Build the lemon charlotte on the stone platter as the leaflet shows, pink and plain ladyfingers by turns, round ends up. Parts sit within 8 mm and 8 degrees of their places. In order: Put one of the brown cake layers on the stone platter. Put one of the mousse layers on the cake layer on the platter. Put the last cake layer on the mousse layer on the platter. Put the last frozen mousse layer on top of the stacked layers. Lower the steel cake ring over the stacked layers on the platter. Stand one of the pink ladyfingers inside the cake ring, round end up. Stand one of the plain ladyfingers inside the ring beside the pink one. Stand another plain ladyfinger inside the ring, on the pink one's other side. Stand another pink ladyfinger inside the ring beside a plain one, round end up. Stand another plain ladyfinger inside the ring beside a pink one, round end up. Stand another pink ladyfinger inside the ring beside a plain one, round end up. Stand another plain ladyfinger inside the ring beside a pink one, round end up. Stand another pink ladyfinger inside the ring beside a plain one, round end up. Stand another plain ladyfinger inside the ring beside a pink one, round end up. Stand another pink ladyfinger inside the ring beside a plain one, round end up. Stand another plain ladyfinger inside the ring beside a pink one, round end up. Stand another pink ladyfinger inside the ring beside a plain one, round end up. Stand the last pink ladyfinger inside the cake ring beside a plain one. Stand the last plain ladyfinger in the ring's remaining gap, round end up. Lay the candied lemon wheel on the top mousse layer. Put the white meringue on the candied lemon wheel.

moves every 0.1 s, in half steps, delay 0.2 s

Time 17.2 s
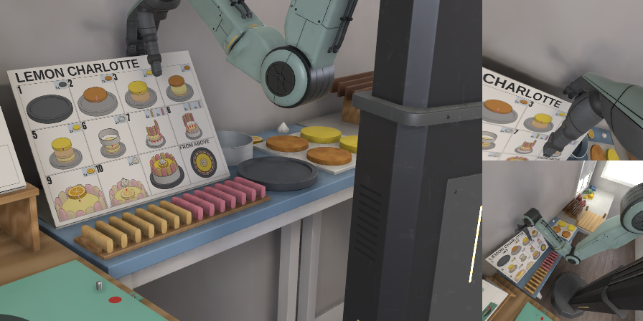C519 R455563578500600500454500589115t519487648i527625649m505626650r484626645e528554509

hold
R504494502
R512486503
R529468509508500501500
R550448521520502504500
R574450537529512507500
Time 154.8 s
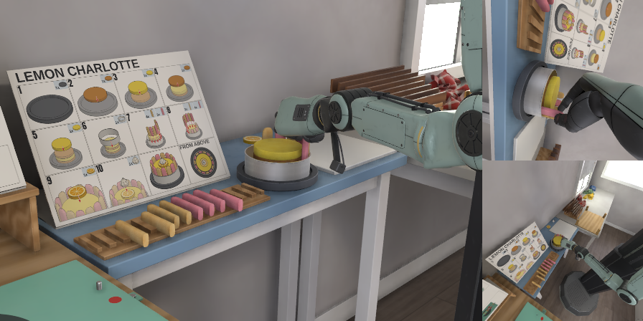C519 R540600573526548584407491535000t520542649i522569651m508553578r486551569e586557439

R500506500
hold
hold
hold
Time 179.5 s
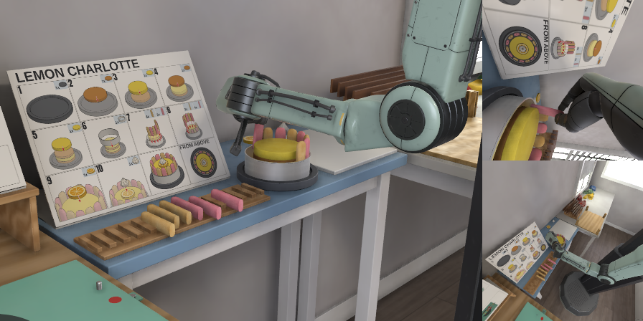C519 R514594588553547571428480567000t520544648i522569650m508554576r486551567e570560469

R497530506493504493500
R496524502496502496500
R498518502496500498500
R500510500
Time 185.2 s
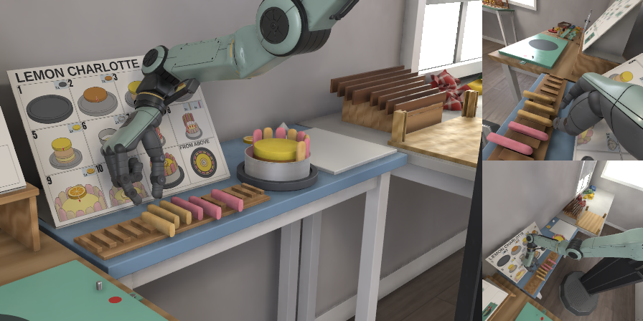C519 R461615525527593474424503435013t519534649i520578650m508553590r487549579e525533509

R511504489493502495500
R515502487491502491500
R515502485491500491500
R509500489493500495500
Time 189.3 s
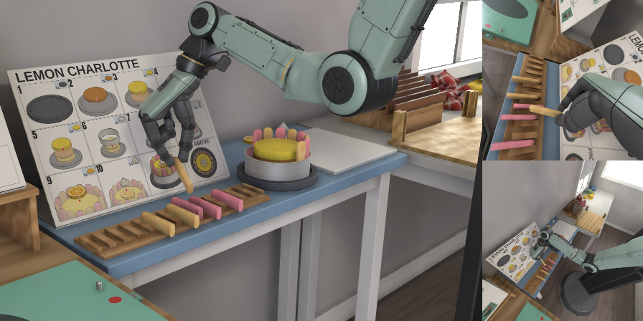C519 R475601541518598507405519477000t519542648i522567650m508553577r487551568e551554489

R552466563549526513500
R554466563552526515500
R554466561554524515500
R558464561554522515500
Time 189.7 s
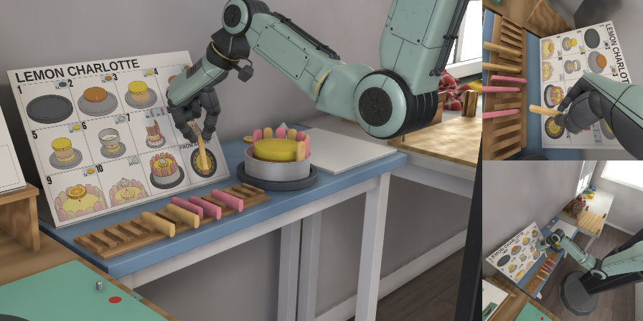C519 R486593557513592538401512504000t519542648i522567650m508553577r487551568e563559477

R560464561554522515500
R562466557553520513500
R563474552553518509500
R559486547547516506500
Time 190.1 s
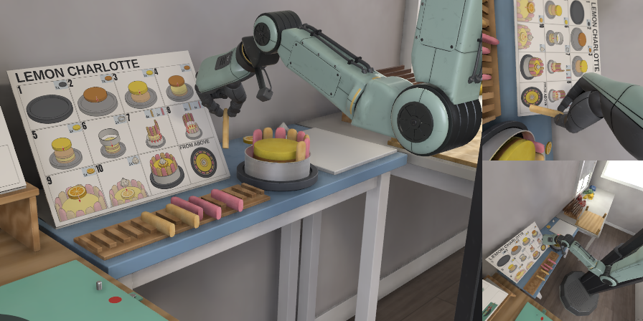C519 R498584571513572568403495523000t519542648i522567650m508553577r487551568e575560465

R541504530532510501500
R522516516518506498500
hold
hold
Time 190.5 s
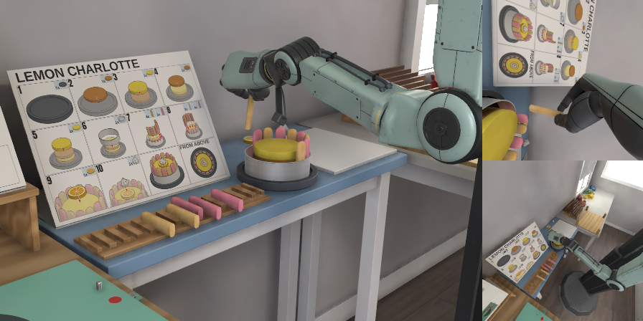C519 R511579581518549585406482530000t519542648i522567650m508553577r487551568e581560457

R500502500
hold
R500506500500502500500
R498516500498510502500
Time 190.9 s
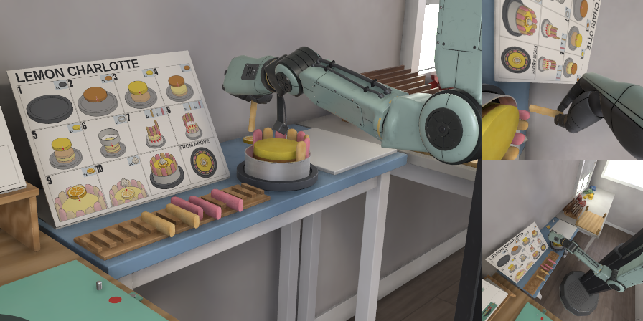C519 R512581582519546587407481531000t519542648i522567650m508553577r487551568e581560456

R496526500499514506500
R496528500501510506500
R500530498
R504528498
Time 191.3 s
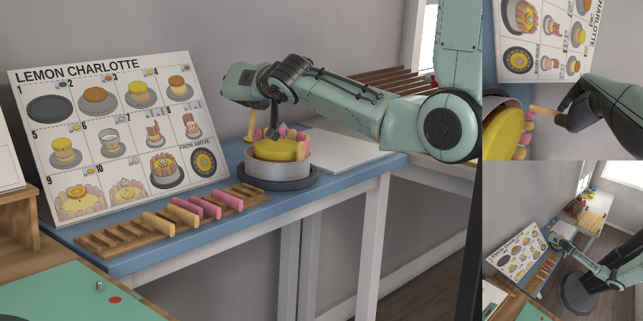C519 R511585582524547585410479537000t519542648i522567650m508553577r487551568e581560457

R506524497
R504522498
R502522500
R496522502498500496500
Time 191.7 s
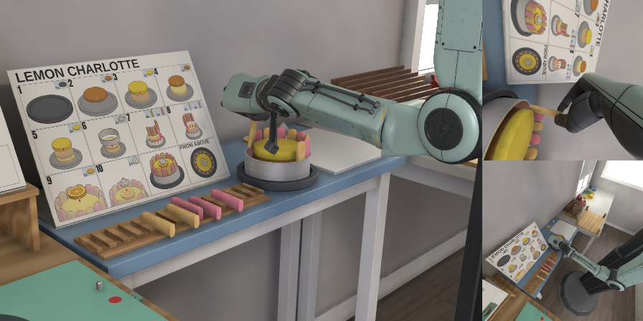C519 R512590582524547585410478538000t519542648i522567650m508553577r487551568e581560457

R490522505497502492500
R491530507497504490500t502510497i501491497m500501499r500501499
R491536507497504488500
R492532505495502490500
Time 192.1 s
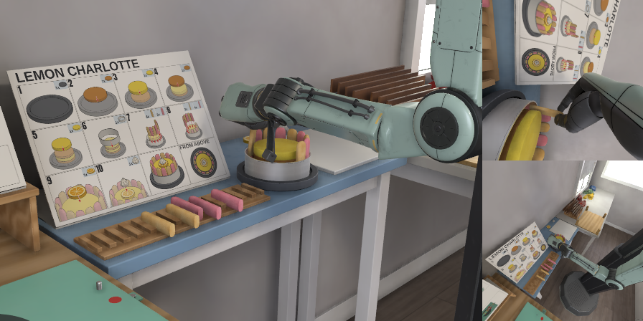C519 R511596583527547584410482539000t519542648i522567650m508553577r487551568e580560459

R496524502497502494500
R498516500
R500512498498500500500
hold
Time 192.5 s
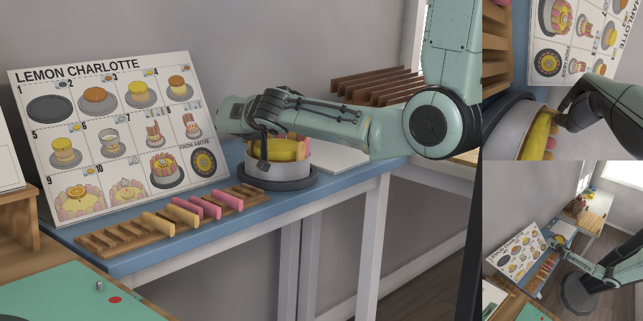C519 R510602584532547583410489541000t520542648i522567650m508554576r486552567e577560462

hold
Rt501507498i501493498
Rt500502499i500498499
Rt500499500i500500499
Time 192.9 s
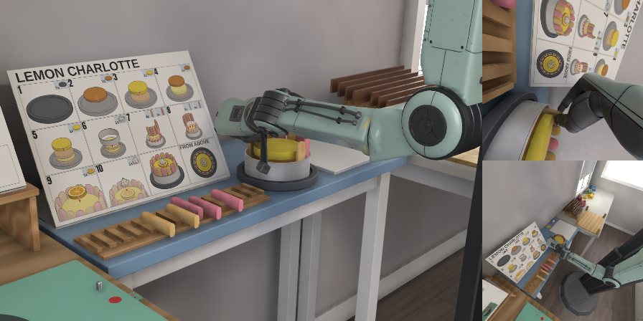C519 R510603583532547582410489541000t520542648i522567650m508554576r486552567e577560462

Ri500501500
Rt500499500
Ri500501500
Rt501497500i500502500
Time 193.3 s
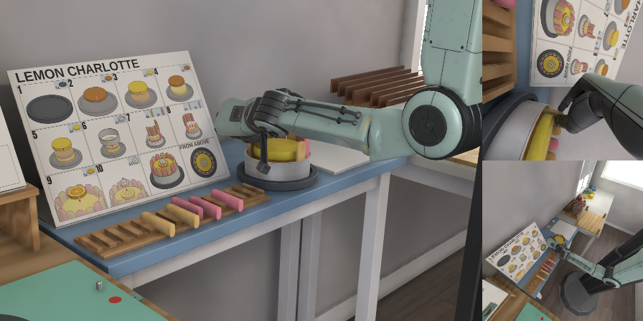C519 R510603583532547582410489541002t519540648i522569650m508554576r486552567e577560462

Rt501496500i500504500
Rt500497500m500500502r500499502
Rt500499500i499503500r500498506
Rt500501500m500498508
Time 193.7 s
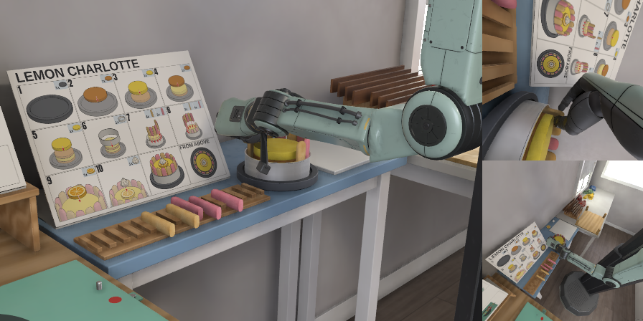C519 R510603583532547582410489541007t520537648i522572650m508554576r486552567e577560462

R502498500m500496507r500499507
R502494500m500499508r500499506
R502484500m500501506r500499506
R502474498
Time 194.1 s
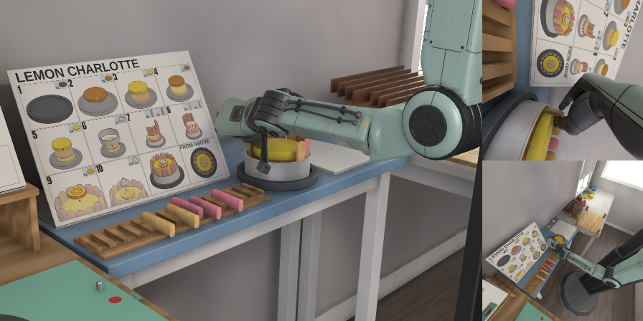C519 R510603583532547582410489541006t520537648i521575650m508551584r487550575e577560462

R502464498
R500458500500500498500m500500501
R494462499493496495500
R487474493485492489500
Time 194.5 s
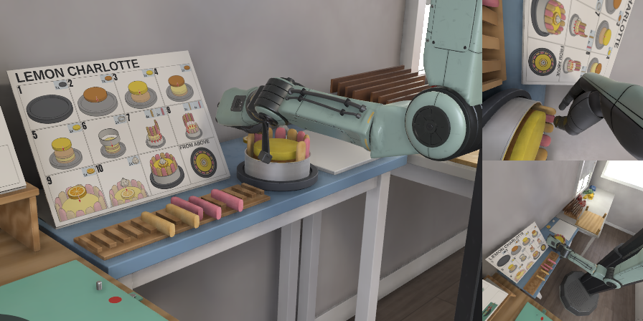C519 R511597583532547582410489541007t520538648i521575650m508552589r487549580e578560461

R481490486478488482500
R476504480472484479500
R474510476466478477500
R471514473462472475500
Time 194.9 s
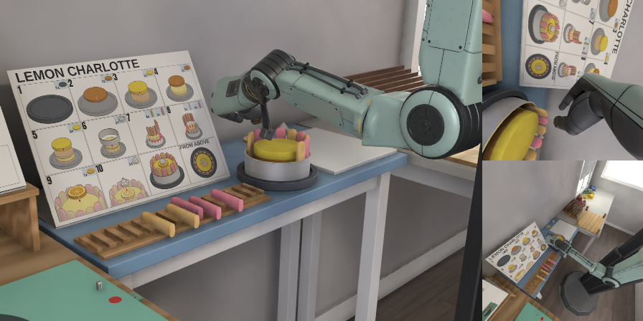C519 R508593581531554578406503535007t520538648i521575650m508552589r487549580e576560463

R471518471458470478500
R473522468456468480500
R475524468456468482500
R479526468454468484500
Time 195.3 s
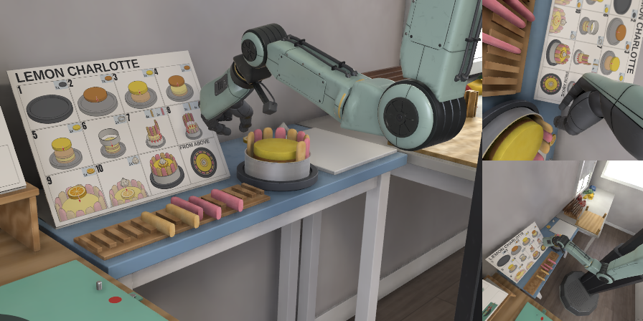C519 R501597574527570566404527510007t520538648i521575650m508552589r487549580e570560471

R481526468453468486500
R481524466453470488500
R483522465451472491500
R485520463449472493500
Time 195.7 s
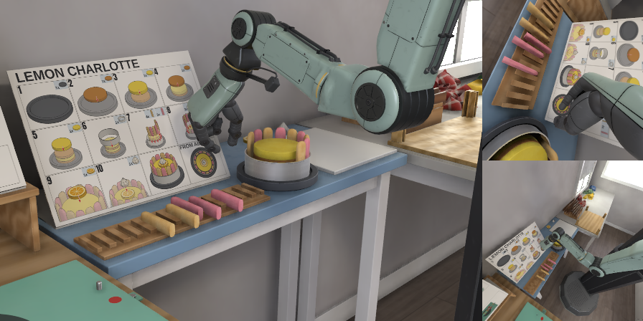C519 R496603566521586546410535475007t520538648i521575650m508552589r487549580e561557482

R485518465447476493500
R487516465447480493500
R489512467449484493500
R491508471453490492500
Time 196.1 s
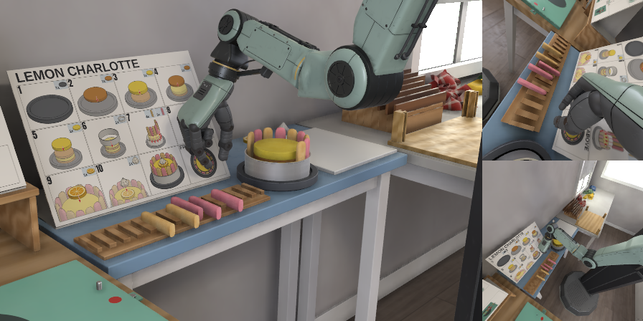C519 R492608556519597516420525446007t520538648i521575650m508552589r487549580e553552496

R493506472457494492500
R498504474461500488500
R498502476464504485500
R498506482473504486500
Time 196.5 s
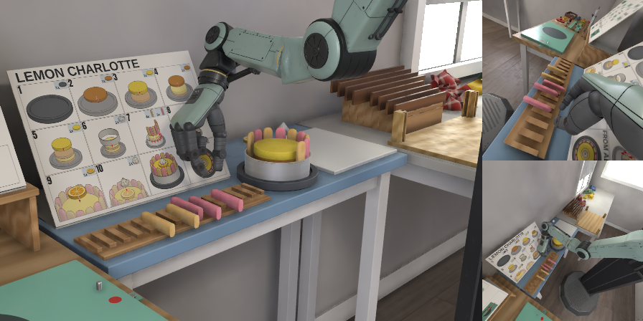C519 R490609548524596485425508434007t520538648i521575650m508552589r487549580e544543509

R501514488483504490500
R501514492491502493500
hold
R500502500
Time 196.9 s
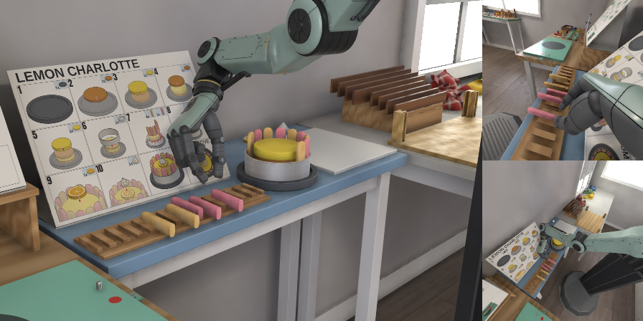C519 R490611544532589467424503435007t520538648i521575650m508552589r487549580e538535519

hold
hold
R506510495
R509522491
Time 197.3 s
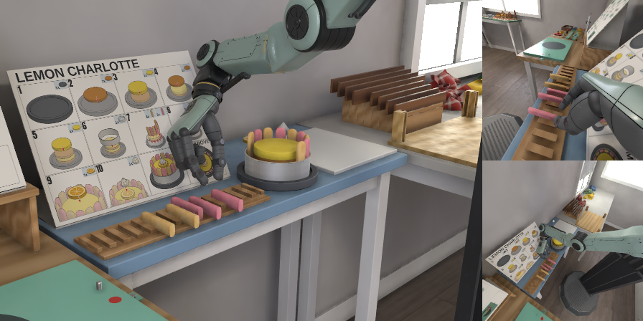C519 R490612544533588467424504435007t520538648i521575650m508552589r487549580e537533520

R509524491
R507520493
R506514495
R504510496
